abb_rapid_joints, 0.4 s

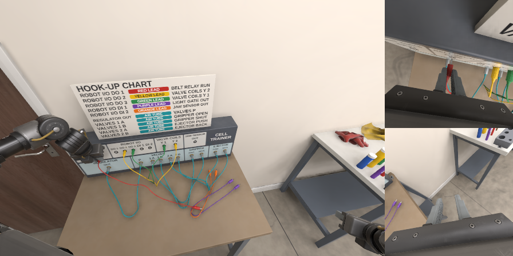R joints 39 72 -56 134 -57 -57 134, 465 -405 1075, 68 -10 -73, -15 -99 0, 30. L joints 29 75 -34 100 -71 -27 128, 458 587 1033, 31 15 -94, 45 -89 1, 12. Torso joints 920. Base. Head 16 40. Camera 132 24 1626, 73 22 -64, 28 -96 0
T_ROB_R: MoveAbsJ [38.6,71.7,-55.9,133.6,-56.8,-57.4,134.1], vmax, fine, tool0;
T_ROB_R: g_MoveTo 29.8;
T_ROB_L: MoveAbsJ [29.1,75.0,-34.4,99.5,-71.4,-26.8,128.3], vmax, fine, tool0;
T_ROB_L: g_MoveTo 11.8;
Set_torso [920.5];
Set_base [0.0,0.0,0.0];
Set_head [16.3,40.0];

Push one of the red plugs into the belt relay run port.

T_ROB_R: MoveAbsJ [38.8,71.5,-55.9,133.4,-57.2,-57.4,134.2], vmax, fine, tool0;
T_ROB_L: MoveAbsJ [30.8,73.4,-34.5,96.5,-72.2,-27.0,126.1], vmax, fine, tool0;
T_ROB_L: g_MoveTo 0.0;
Set_head [16.2,40.0];
